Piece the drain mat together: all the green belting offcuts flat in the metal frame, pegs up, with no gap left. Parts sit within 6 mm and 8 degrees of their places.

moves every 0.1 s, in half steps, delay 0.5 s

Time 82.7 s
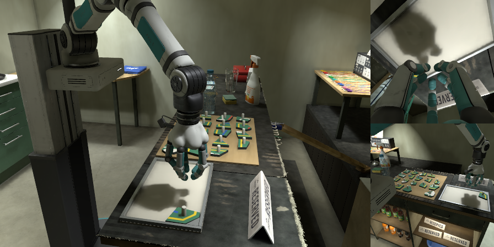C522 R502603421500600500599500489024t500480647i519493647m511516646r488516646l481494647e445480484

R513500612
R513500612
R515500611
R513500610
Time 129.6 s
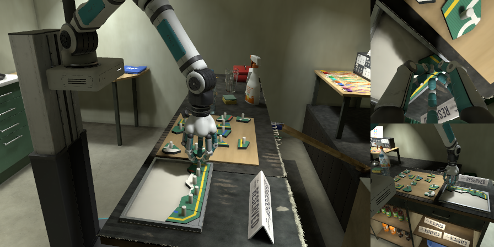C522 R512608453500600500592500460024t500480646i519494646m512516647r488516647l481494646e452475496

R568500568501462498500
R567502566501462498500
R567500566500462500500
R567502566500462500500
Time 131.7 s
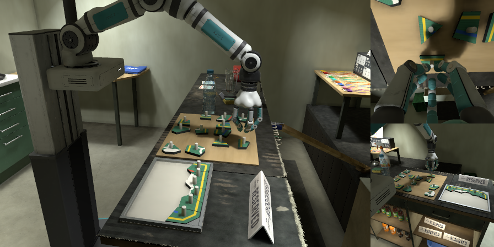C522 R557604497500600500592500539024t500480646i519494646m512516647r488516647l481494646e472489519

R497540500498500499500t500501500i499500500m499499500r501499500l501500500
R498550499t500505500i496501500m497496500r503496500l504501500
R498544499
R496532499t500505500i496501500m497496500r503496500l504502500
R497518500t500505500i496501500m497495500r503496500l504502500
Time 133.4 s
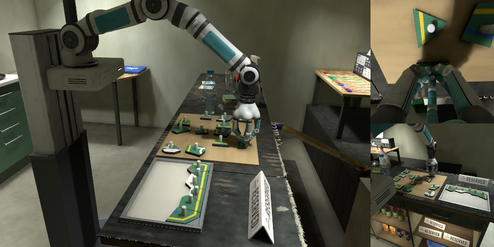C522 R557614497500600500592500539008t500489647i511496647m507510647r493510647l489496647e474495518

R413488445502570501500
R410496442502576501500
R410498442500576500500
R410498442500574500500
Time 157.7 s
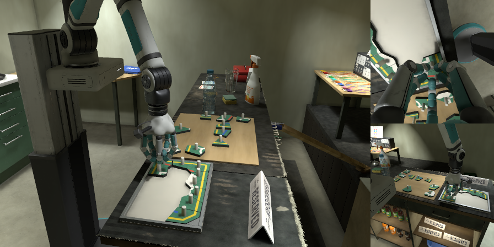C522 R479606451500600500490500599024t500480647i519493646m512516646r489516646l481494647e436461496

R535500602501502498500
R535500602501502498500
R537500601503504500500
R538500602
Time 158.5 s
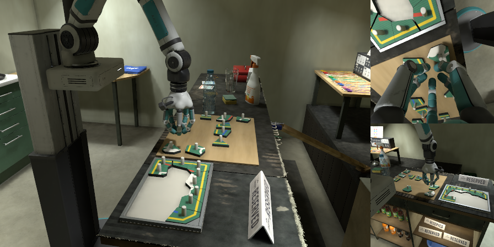C522 R496603493500600499494501600024t500480647i519493646m512516646r489516646l481494647e443456518

R538500599
R538500599503502500500
R537502601503502500500
R538500599501504498500
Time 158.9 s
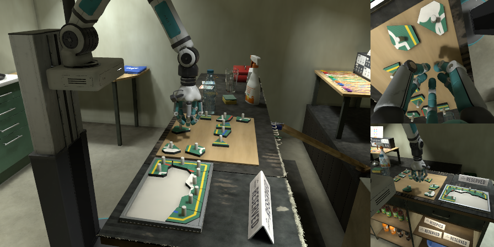C522 R504603516499600499496501600024t500480647i519493646m512516646r489516646l481494647e448457529

R538500599
R537500598
R533500593503502500500
R530500584
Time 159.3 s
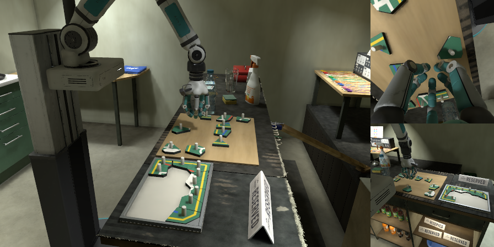C522 R513604538499600499498501600024t500480647i519493646m512516646r489516646l481494647e452460540

R521500561501502498500
R514498536
R505496515
hold
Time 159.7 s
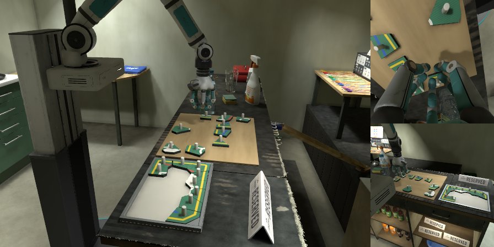C522 R521604560500600499500501600024t500480647i519493646m512516646r489516646l481494647e456465550

hold
hold
hold
hold
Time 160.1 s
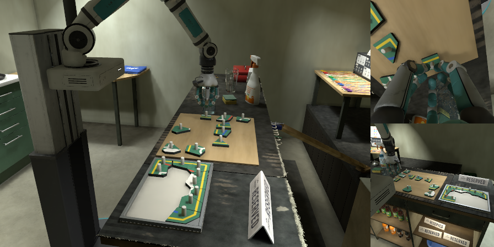C522 R526605572500600499501501600024t500480647i519493646m512516646r489516646l481494647e458467555

R497498495
hold
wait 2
R497520497
R497540497t500502500i499501501m499499501r500499501l502501500
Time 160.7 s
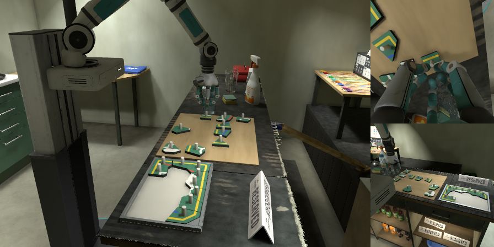C522 R526604572500600500501500600024t500480647i519493646m512516646r489516646l481494647e458467555

R497548497t500506500i496502501m497497501r502497501l505502500
R498544499500500500500i496502500m497496500
R497532497t500506500i494502500m496495500r504495500l506502500
R496520499t500506499i494502499m496495499r504495499l506502499
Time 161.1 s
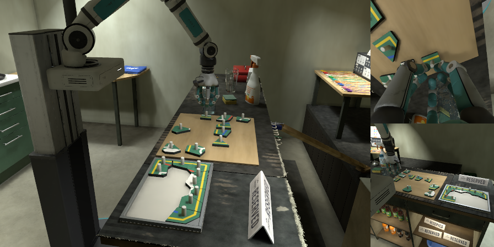C522 R526605572500600500501500600024t500480647i519493646m512516646r489516646l481494647e458468555

Rt500506500i495502500m496495500r504495500l506502500
Rt500505499i494502499m496495499r504495499l506502499
Rt500502499i497501498m498497498r502497498l503501498
Rt500505496i493502495m495493495r505493495l508502495
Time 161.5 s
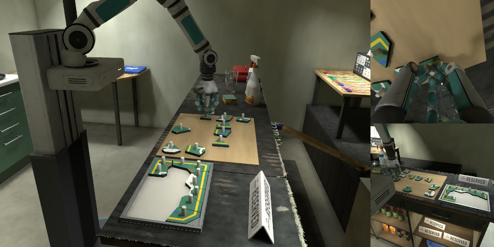C522 R526615572500600500501500600017t500485647i516495647m510513647r490514647l485495647e463474556

R497498497t500508495i488503493m492490492r507490492l512504492
R498486499t500509494i487504492m492489491r508489491l513504491
R498470496m492489492r508489492l512504492
R495450490500502500500i488504493r507490493
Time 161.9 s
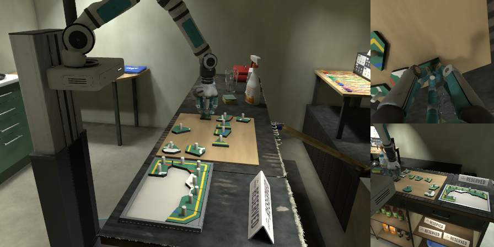C522 R525617572500600500501500600009t500488648i512496648m508511648r492511648l488496648e463474556

R490436481500506500500
R481442455500514500500
R469458426500522500500
R464476408500530500500
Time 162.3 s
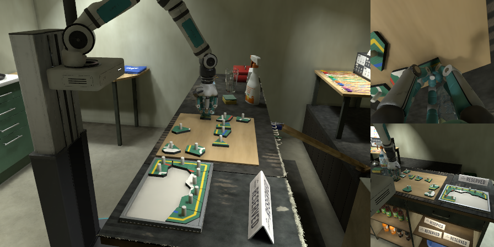C522 R525616572500600500501500600008t500489647i511496647m507510647r493510647l489496647e463474556

R462490401500534500500
R459496398500534500500
R459498398500534500500
R459498398499534502500
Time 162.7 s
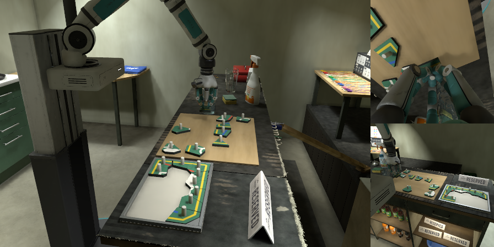C522 R523604565500600500508500600007t500489646i511496646m507510647r493510646l489496646e455464550

R459498398499534502500
R459498398500534500500
R459498398500534500500
R459498398499534502500
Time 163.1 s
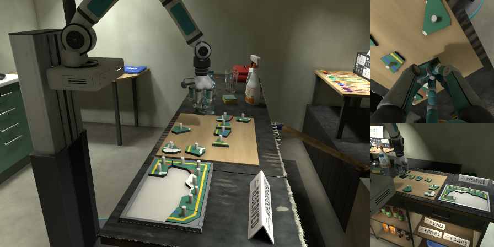C522 R515602544500600500533500595007t500489646i511496646m507510647r493510646l489496646e451459539

R459498398499534502500
R459498398497534500500
R459498398498534499500
R460498399500534500500
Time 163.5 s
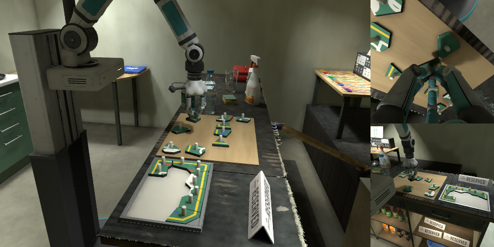C522 R507602522500600501556499583007t500489646i511496646m507510647r493510646l489496646e447456529

R460498399499534502500
R460498399497534500500
R459498401497534500500
R458498399500534500500
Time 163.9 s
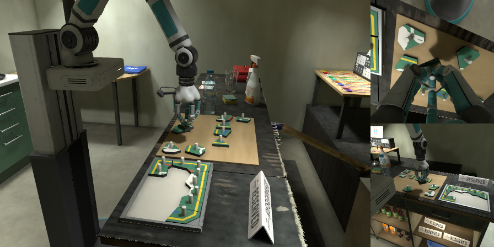C522 R498602500500600500575500566007t500489646i511496646m507510647r493510646l489496646e443456519

R459498398500534500500
R460498399499534502500
R459500401499534502500
R461504402497530500500
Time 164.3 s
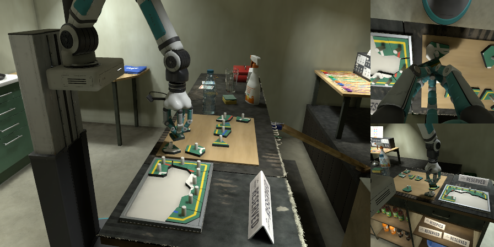C522 R490602478500600500590500545007t500489646i511496646m507510647r493510646l489496646e439457508

R462510406498524499500
R468528424500514500500
R477542448499506502500
R488542474497502500500
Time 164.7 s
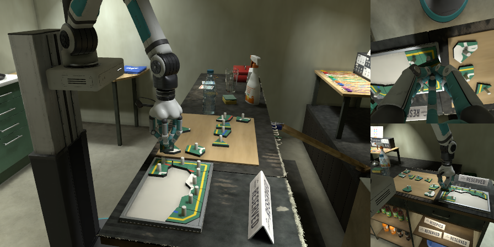C522 R482602456500600501598500520007t500489646i511496646m507510647r493510646l489496646e435460498

R495532493
R499516502
hold
R497498503
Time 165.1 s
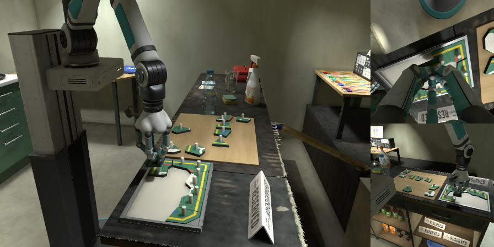C522 R475606437500600501600500505007t500489646i511496646m507510647r493510646l489496646e434467487

R497498503
hold
hold
R499498504
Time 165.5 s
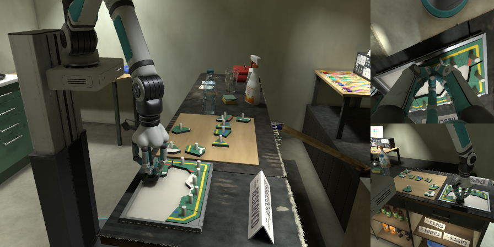C522 R474612434500600500600500505007t500489646i511496646m507510647r493510646l489496646e435470485

hold
R499496504
hold
hold
Ri488505492r506490493l512503493
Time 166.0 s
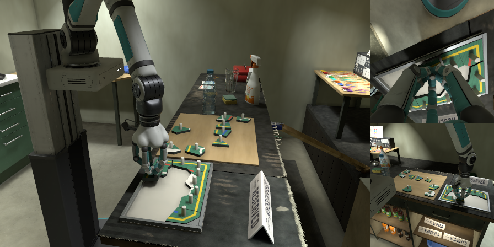C522 R474612435500600500600500505007t500489646i511496646m507510647r493510646l489496646e435470485

R499502502500502500500
R499510502500506500500
R499516502
R497514503
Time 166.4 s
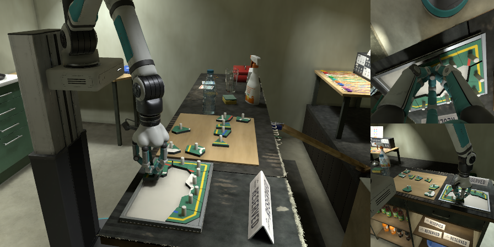C522 R474612435500600500600500505007t500489646i511496646m507510647r493510646l489496646e435470485

R496510502
R495508503
R495508503t500504498i494502497m496495497r503495497l506502497
Rt500499500i499500500m500499500r500499500l501500500
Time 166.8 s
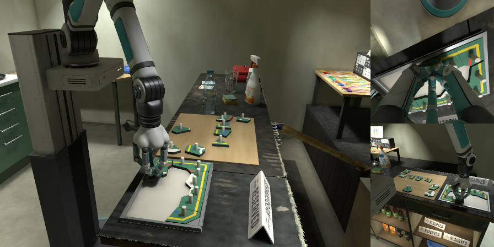C522 R474615435500600500600500502007t500489646i511497646m507510647r493510646l489496646e436471484

R496502502i501500500m500501500r500501500l499500500
hold
Rt500499499i501500499m500500499r500500499l499500499
Rm501500499r499500499l499499499
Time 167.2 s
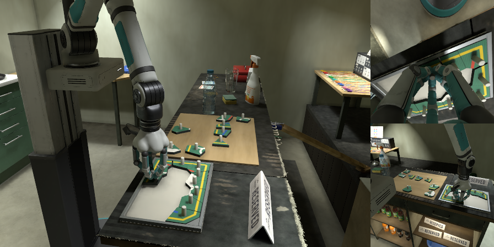C522 R474617435500600500600500502008t500489646i511497646m507510647r493510646l489496646e437472483

R499498502t500495500i505498499m503504499r497503499l495498499
Rt500494500i506498500m505506499r495506499l494498500
Rt500495501m504505500r496505500
Rt500497501m502503501r498503501
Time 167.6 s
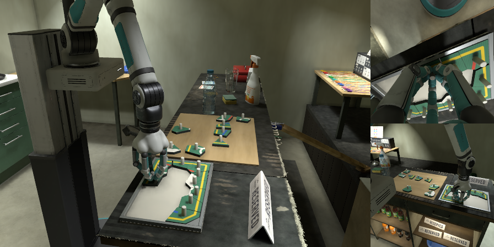C522 R474617435500600500600500502011t500487646i512496647m508512647r492512647l487496647e437473483

R499492502m500500501
R499480502
R500462506r501499500
R505444510
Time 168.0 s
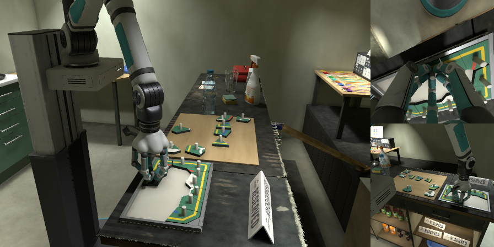C522 R474617435500600500600500502023t500482646i517495646m512516646r488516646l482494646e437473483

R514442523500494500500
R525452541500486500500
R536468553500476500500
R542482558500470500500
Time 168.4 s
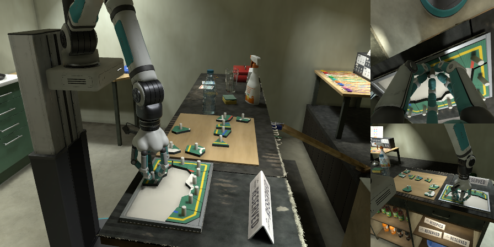C522 R474615435500600500600500502024t500480647i519494646m512516647r487517647l481494646e436472484

R542494561502466501500
R542498561501464498500
R542500561501464498500
R541500562500466500500
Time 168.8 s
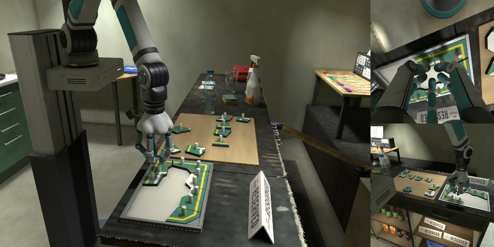C522 R479604443500600499599500512024t500480647i519494646m512516647r488516647l481494646e435463492

R543502564500466500500
R544502562501464498500
R542502561501464498500
R542500561500466500500
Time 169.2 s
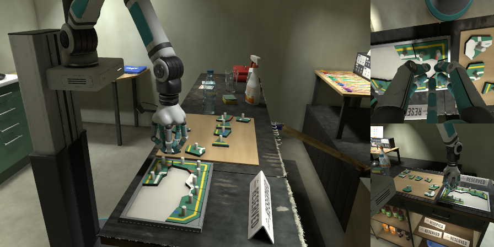C522 R488603454500600500594500535024t500480647i519494646m512516647r488516647l481494646e439462497

R542500561500466500500
R542500558501468498500
R535500549501474498500
R524500537500482500500
